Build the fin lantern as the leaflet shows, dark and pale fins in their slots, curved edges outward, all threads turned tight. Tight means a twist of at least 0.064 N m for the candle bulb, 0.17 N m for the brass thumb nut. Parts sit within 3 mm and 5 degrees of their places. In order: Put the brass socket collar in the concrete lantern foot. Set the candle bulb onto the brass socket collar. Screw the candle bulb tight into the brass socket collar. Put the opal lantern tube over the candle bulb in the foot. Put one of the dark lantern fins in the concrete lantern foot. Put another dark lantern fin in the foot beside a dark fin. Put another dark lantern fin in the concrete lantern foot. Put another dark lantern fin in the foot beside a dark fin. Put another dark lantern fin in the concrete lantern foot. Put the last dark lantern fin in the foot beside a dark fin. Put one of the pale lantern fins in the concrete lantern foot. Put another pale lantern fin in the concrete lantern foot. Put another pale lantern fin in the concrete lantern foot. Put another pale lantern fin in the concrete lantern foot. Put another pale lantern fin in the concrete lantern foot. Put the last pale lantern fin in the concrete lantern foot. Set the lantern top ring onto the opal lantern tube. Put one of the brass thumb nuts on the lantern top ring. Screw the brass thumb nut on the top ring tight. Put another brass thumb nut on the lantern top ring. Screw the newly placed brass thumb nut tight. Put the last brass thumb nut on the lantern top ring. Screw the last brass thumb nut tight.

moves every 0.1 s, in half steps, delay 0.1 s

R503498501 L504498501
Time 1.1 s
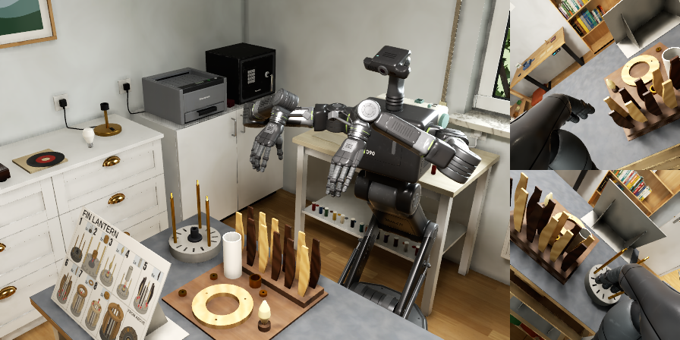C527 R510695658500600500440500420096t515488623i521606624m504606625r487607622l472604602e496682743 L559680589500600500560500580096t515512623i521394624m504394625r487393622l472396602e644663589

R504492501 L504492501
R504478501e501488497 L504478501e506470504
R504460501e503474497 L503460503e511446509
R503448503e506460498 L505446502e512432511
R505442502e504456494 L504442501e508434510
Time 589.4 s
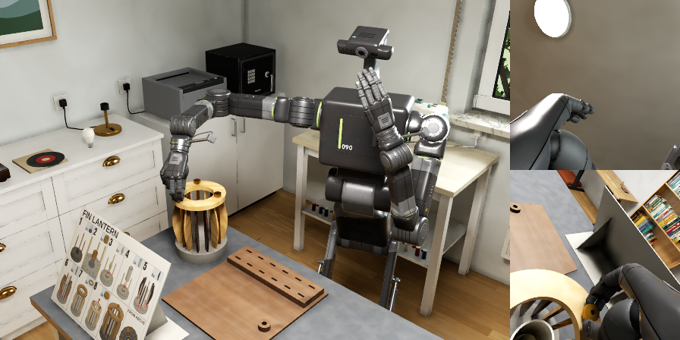C527 R436703614501600500463500407016t513531624i523563625m506562625r490541557l479541551e462658712 L578610608466448578521576561096t515512623i521394624m504394625r487393622l472396602e621727601

R501498497501596502500
R501498496501604502500
R501496496503612501500e477468421 Le497500499
R501496496503620501500
R499496496503622501500
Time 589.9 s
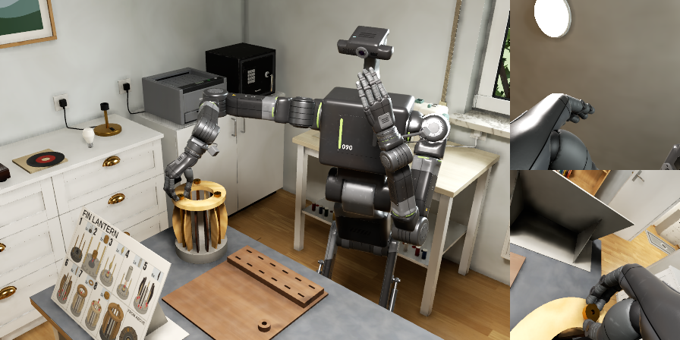C527 R436703614501600499404501471016t513531624i523563625m506563625r490543556l478542551e458653698 L578610608466448578521576561096t515512623i521394624m504394625r487393622l472396602e621727600

R499496496503610501500
R499496498503592501500e497474410
R499496498503560501500
hold
hold
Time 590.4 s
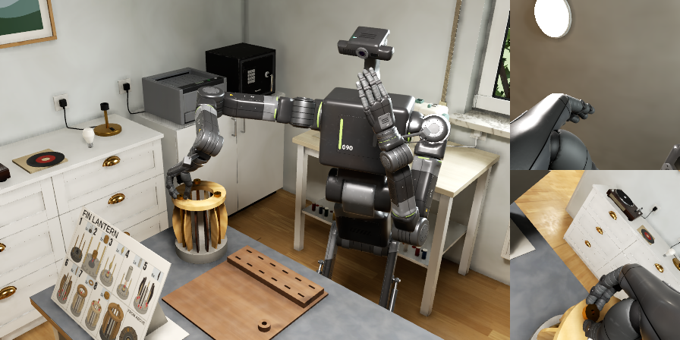C527 R436703614500600499410501544017t513531624i523563625m506563625r490543556l478542551e457648682 L578610608466447578521576561096t515512623i521394624m504394625r487393622l472396602e621727600

hold
Rt502509498i500496499m500496499
Rt500502500i500499500m500499500
Rt500499500i500501500m500501500
Rt500499500i500502500m500502500
Rt500499500i500503500m500502500
Rt500498500i500503500m500503500
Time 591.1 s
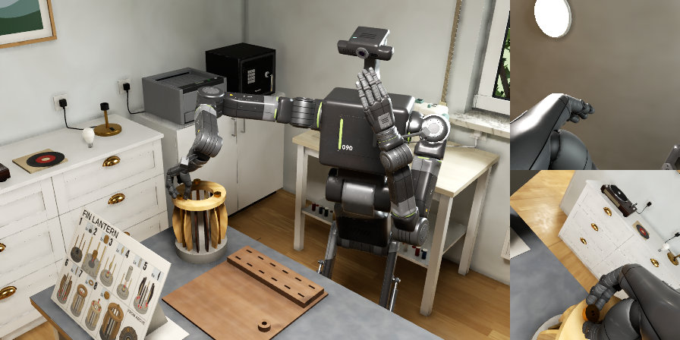C527 R436703614500600499411500546020t512529625i523564625m506564625r490543556l478542551e457648681 L578610608466448578521576561096t515512623i521394624m504394625r487393622l472396602e621727600

Rt501494499i500505500m500505499r500498502l500499502
Rt502494499r500499504l501497503
Rt502496500m500503500r500498507l501498505
Rl500499503
R503498501500490500500r500500504l500500502
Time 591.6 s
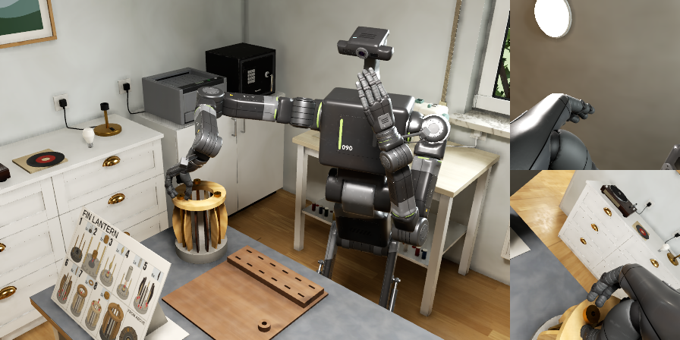C527 R436703613500600500411500546032t514523624i523570625m506570625r490541561l479539555e457648680 L578610608466448578521576561096t515512623i521394624m504394625r487393622l472396602e621727600

R503498501500460500500t501501500r500500502l500500502
R503496501500428500500r500500502
R503496503500400500500
R503496503500384500500r500500502l500500502
R503498503498380501500r500499501
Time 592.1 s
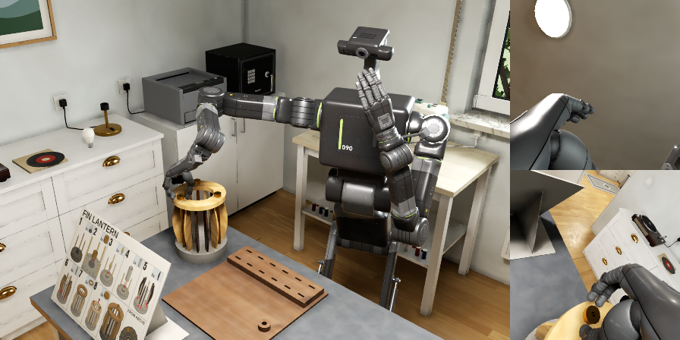C527 R436703613501600500400501504032t515523624i523570625m506570625r490541565l478539557e457651692 L578610608466448578521576561096t515512623i521394624m504394625r487393622l472396602e621727600

R504496501498384501500r500499501
R504498501498392501500
R502496499498400501500l501500501
R502498499498406501500
R502498499498408501500
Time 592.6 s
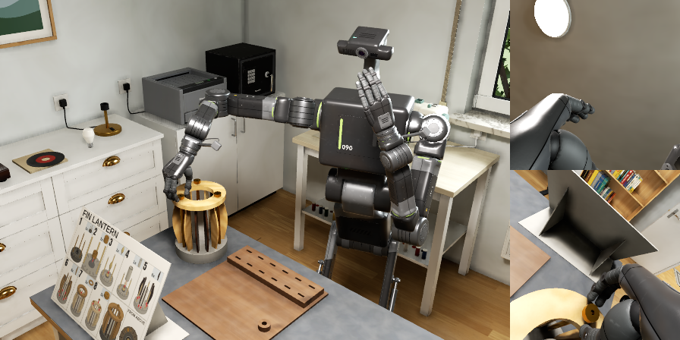C527 R436703614500600501441501419031t515523624i523570625m506570625r490540566l478539559e462658711 L578610608466448578521576561096t515512623i521394624m504394625r487393622l472396602e621727600

R500498500497408499500
R500496500499406498500
R502498499500406500500
R501498497500402500500e480474437 Le498498501
R501498497500392500500
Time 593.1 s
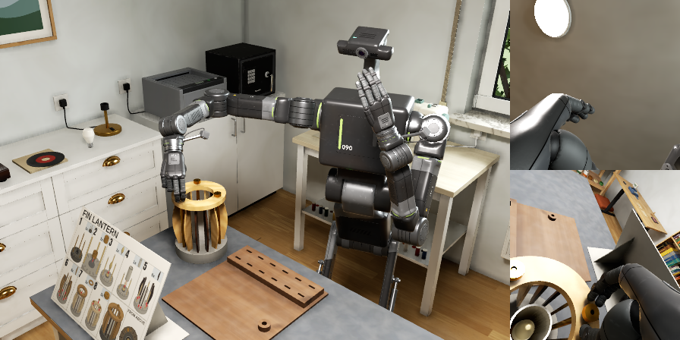C527 R436703614500600501518501402031t515523624i523570625m506570625r490540566l479539560e461657707 L578610608466448578521576561096t515512623i521394624m504394625r487393622l472396602e621727600

R501494497498384501500
R504500499500380500500e488470379
R502498499500382500500
R502496499500396500500
R504498501502420499500t500503500i500497500m500496500
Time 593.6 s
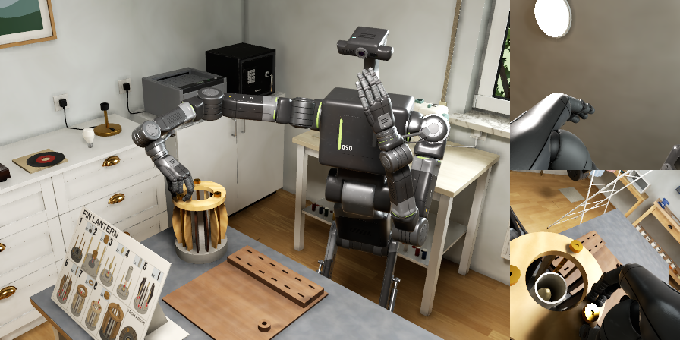C527 R436703614499600499592500461031t515523624i523570625m506570625r490540566l479539560e457650681 L578610608466447578521576561096t515512623i521394624m504394625r487393622l472396602e621727600

R505500502503456501500t500505500i500496500m500495500
R503500503503484501500m500495500
Rt500504500i500496500m500495500
Rt500504500i500496500m500495500
Rm500499500
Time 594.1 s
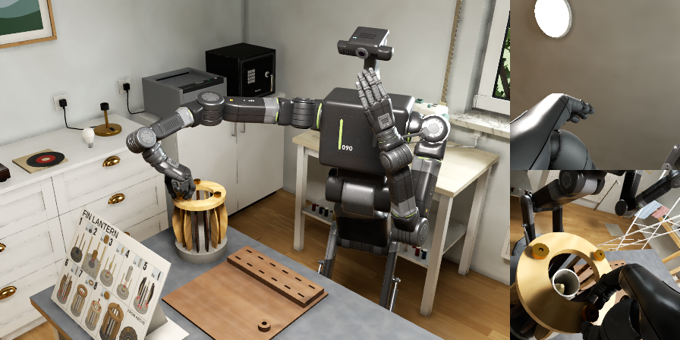C527 R436703614500600500600500497022t515528624i523566625m506565625r490540566l479539560e458650670 L578610608466448578521576561096t515512623i521394624m504394625r487393622l472396602e621727600

Rt500499500i500496500
Ri500498500m500501499
Rt500505499m500496499l500500499
Rt501511498i499497499m500493498r500500497l500500497
R503496501500508500500t501509498m500494499
R503498501500536500500t501509498i499496499m500494498r500500497
R503498501500570500500r500500497l501501498e496502573
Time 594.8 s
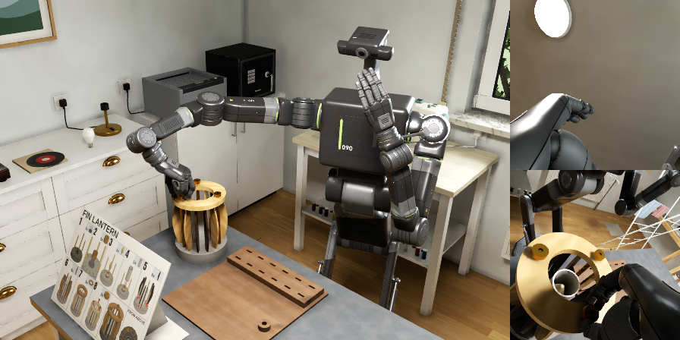C527 R436703614500600500600500495017t515530624i523562625m507563626r490540564l479539557e458650670 L578610608466448578521576561096t515512623i521394624m504394625r487393622l472396602e621727600

R503498501498600501500t500510497r500500497l501501498
R503498501498614501500t500511497i500495498m499493497r500500497l501501498
R503498501498620501500t501512496i499494498m499492497r500500497l500500498
R503498501500616500500t501513496l500500498
R504496499498608501500r500501497l500500498
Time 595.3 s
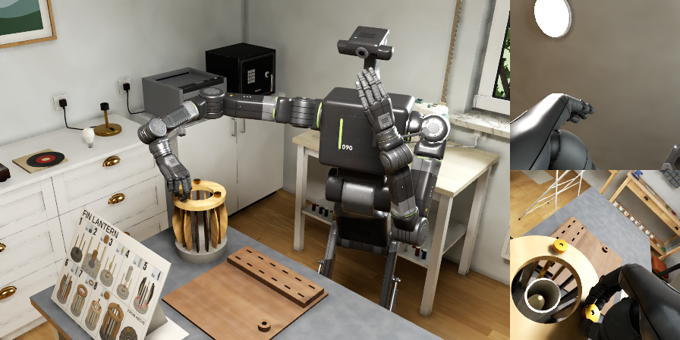C527 R436703614500600501556501417016t515531624i524562625m506563625r491540560l479540554e459654700 L578610608466448578521576561096t515512623i521394624m504394625r487393622l472396602e621727600

R504496499498602501500l500500498
R502496499498596501500l500501498
R501496497498592501500
R501496497498592501500r499501499l500501499
R501496497500594500500
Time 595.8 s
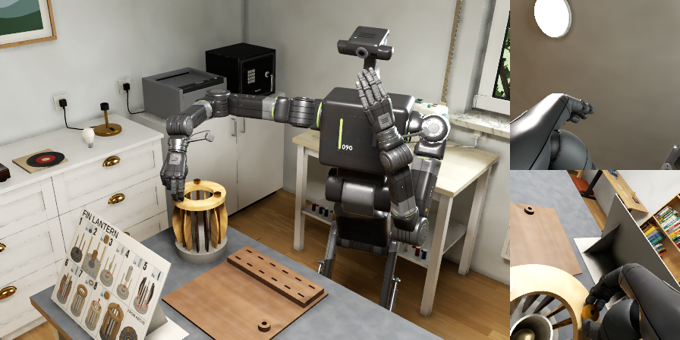C527 R436703614500600500482500402016t515531624i523562625m506563626r491541557l479541551e462658712 L578610608466448578521576561096t515512623i521394624m504394625r487393622l472396602e621727600

R501498497500594500500
R501498497500598500500r500502499
R501496497500606500500
R499496498500614500500e478464419 Le500502500
R499496498500622500500
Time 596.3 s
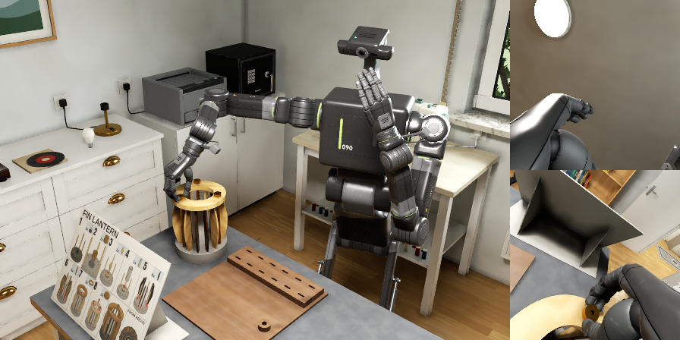C527 R436703614501600500414500449016t515531624i523562625m506563626r490543556l478541551e460657706 L578610608466448578521576561096t515512623i521394624m504394625r487393622l472396602e621727600

R499496498501622502500
R499498498503606501500
R500496500502582499500t502509498i500497499m500495498
R500496500502548499500t501503500i500499500m500498500e501484453
Rt501500500i500501500m500501500
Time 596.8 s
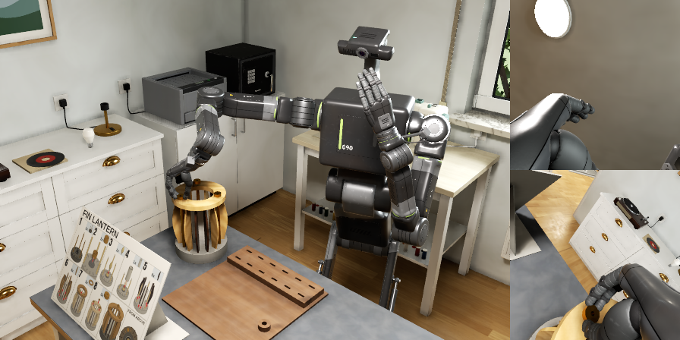C527 R436703614500600499408500539017t514530624i523561625m506563625r490543556l478541551e457649683 L578610608466447578521576561096t515512623i521394624m504394625r487393622l472396602e621727600

R503496501t501499500i500502500m500502500
Rt501499499i500503500m500502499
Rt501498500i500503500m500503500
Rt501495500i500506500m500506500r500499502l500499501
Ri500506500r500498504l500499503
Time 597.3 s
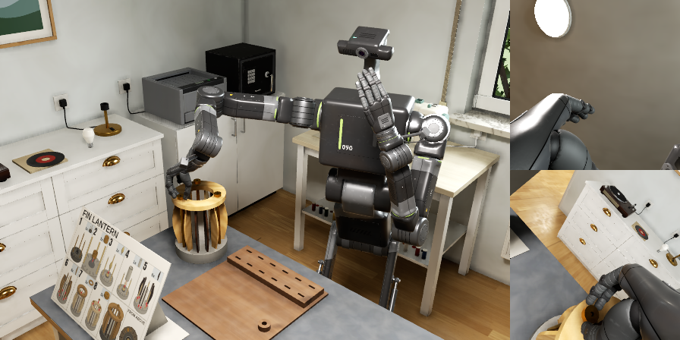C527 R436703614500600500411500546022t514527624i523564625m506565625r490543556l478541551e457647680 L578610608466448578521576561096t515512623i521394624m504394625r487393622l472396602e621727600

Rt500497500r500499503l500499503
Rt500499500r500499506l501499506
R502498499500494500500r500499505l500500504
R502498499500466500500r500500504l500500503
R503498501500434500500r500500502l500500502
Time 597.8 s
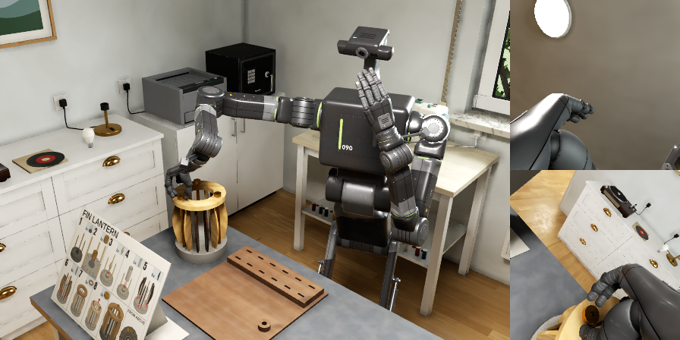C527 R436703614500600500410500543032t515523624i523570625m506570626r490541563l478540557e457648682 L578610608466448578521576561096t515512623i521394624m504394625r487393622l472396602e621727600

R503498503500404500500r500500502
R505496502498388501500
R505496502498380501500
R504496501498382501500r500500501l501499501
R503498501500390500500
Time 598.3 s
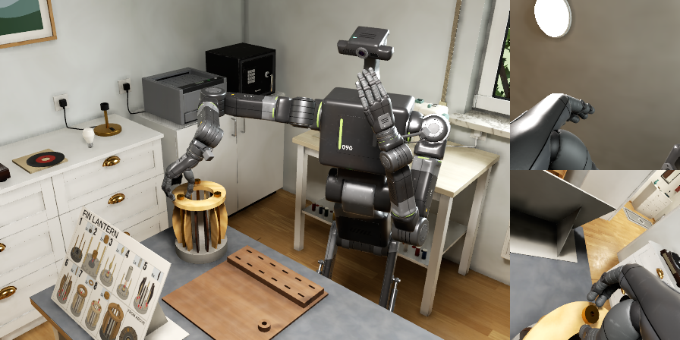C527 R436703614500600501410500457032t515523624i523570625m506570626r490541565l478540559e460656706 L578610608466448578521576561096t515512623i521394624m504394625r487393622l472396602e621727600

R502498499498400501500
R502498499497406499500
R502498499497406499500
R502496499497408499500
R500496500500408500500
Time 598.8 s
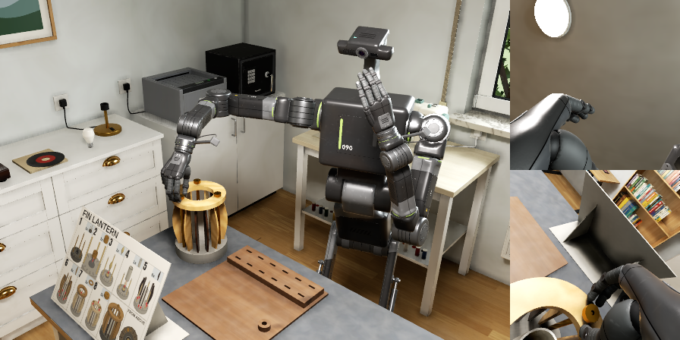C527 R436703614500600501468501405032t515523624i523570625m506570626r490541566l479539560e462659712 L578610608466448578521576561096t515512623i521394624m504394625r487393622l472396602e621727600

R502498499500408500500
R501498497500402500500e481476439
R501498497500394500500 Le500500500
R501496497500386500500e481466396
R502498499500382500500
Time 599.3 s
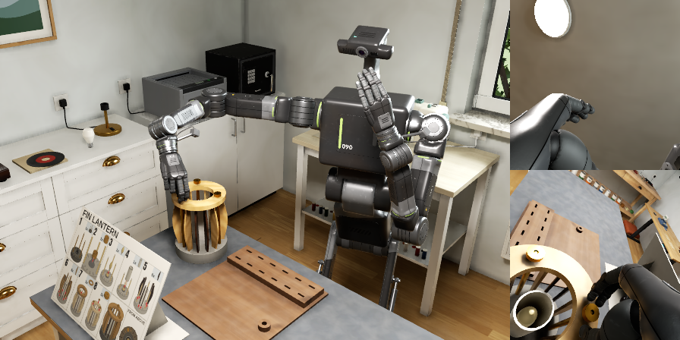C527 R436703614500600500558501418032t515523624i523570625m506570626r490541566l479539560e458653695 L578610608466448578521576561096t515512623i521394624m504394625r487393622l472396602e621727600

R502494499498380501500e491470370
R504500501500394500500
R502496499502414499500t500503500i500499500m500497500
R503496501503448501500t500505500i500496500m500495500
Rt500505500m500495500
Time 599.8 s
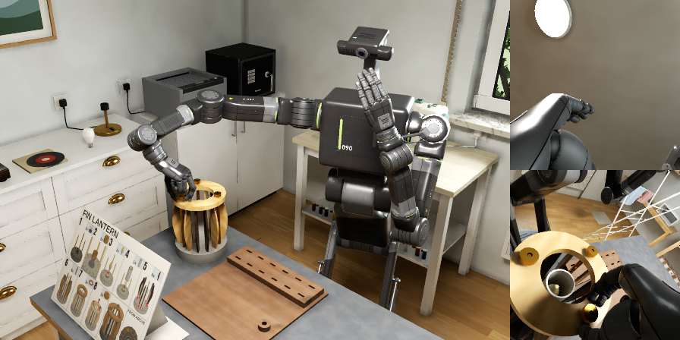C527 R436703614500600499599500488031t515523624i523570625m506570626r490541566l479539560e457649673 L578610608466447578521576561096t515512623i521394624m504394625r487393622l472396602e621727600

Rt500505500i500496500m500494500
Rt500504500i500496500m500494500
Rt500504500i500496500m500494500
Rt500499500i500496501m500499500
Ri500498500
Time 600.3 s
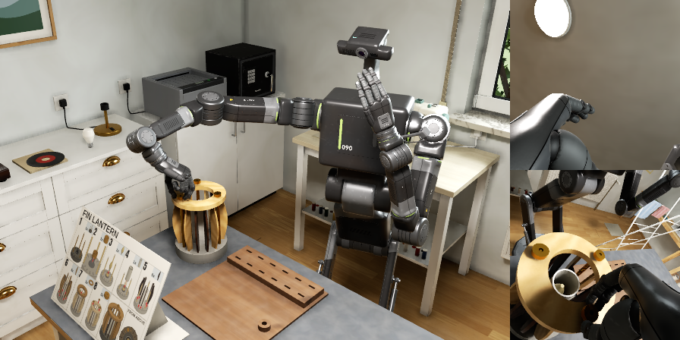C527 R436703614500600500600500497019t515529625i523564625m506563626r490541566l479539560e458649670 L578610608466448578521576561096t515512623i521394624m504394625r487393622l472396602e621727600

R503500501500500500500t501507498m500496498
Rt501513497i499497498m500493497r500500497l500500498
R501498502500504500500
R503498501500530500500i499496499l501500497
R503498501500564500500r500500497l501501497
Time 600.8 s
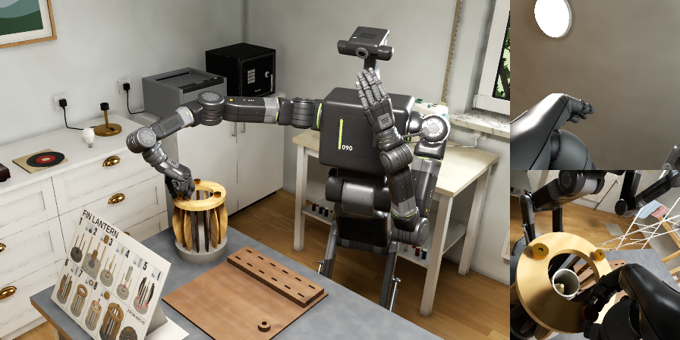C527 R436703614500600500600500496017t514530624i523563625m506562626r490541564l479539558e458649670 L578610608466448578521576561096t515512623i521394624m504394625r487393622l472396602e621727600

R503498503500594500500i500495499e496504599
R503498503500612500500t502511497m500493497r500500497l500500498
R504498501498620501500t502513496i499494498m500492497r500500497l500500498
R504498501498618501500t502514496i499494498m500491497l500500498
R504498501498610501500r500501497l500501498
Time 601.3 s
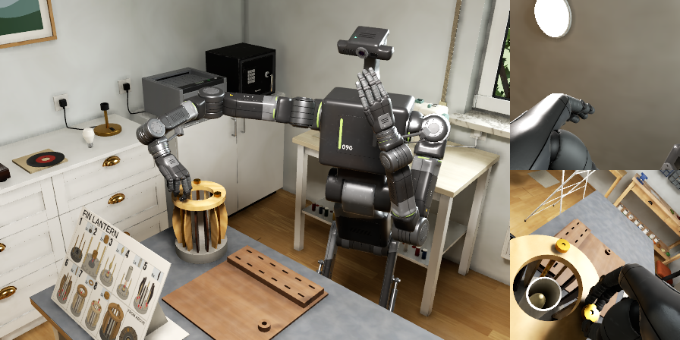C527 R436703614500600501568501426017t514530624i524563625m506562625r491540560l479539555e458652694 L578610608466448578521576561096t515512623i521394624m504394625r487393622l472396602e621727600

R504498499498602501500l500501498
R504498499498598501500
R504498499498594501500r499501498l500501499
R504498499500592500500
R504498499500592500500
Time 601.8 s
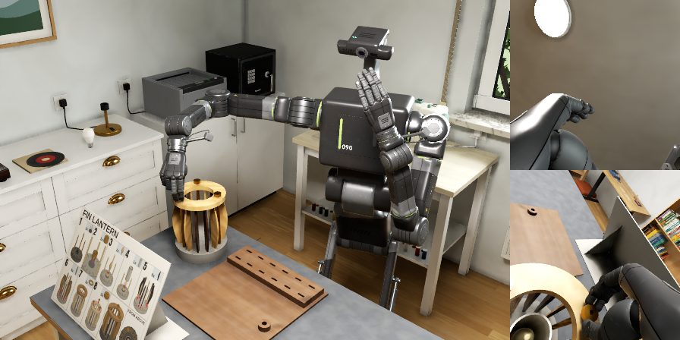C527 R436703614500600500484500401016t514530624i524563625m507562626r490541557l479541552e462658712 L578610608466448578521576561096t515512623i521394624m504394625r487393622l472396602e621727600

R503498497501592502500
R503498497501596502500
R503498497501604502500
R501498497500612500500e477464421 Le498502501
R501498496502620499500
